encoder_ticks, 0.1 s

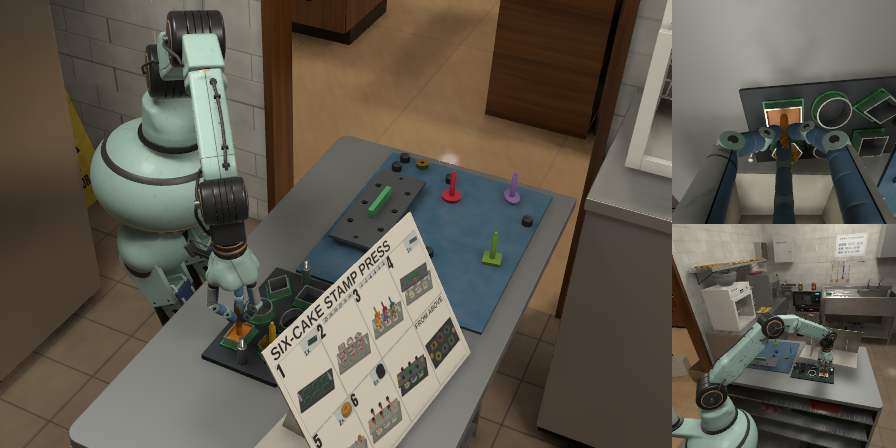R joints 57 45 71 9 60 -108, 343 -515 82, 4 1 -100, 68 73 4, 6, tips 0 -11 145, 11 6 146, -9 5 145. Torso joints 303. Base. Camera 859 -1611 1211, -23 76 -61, 95 31 2
2695,2562,2860,2145,2728,821,6,0,-11,145,11,6,146,-9,5,145,303,0,0,2048

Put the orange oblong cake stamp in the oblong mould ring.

2695,2566,2861,2146,2722,819,0,0,0,140,-4,-4,136,5,-1,137,303,0,0,2048
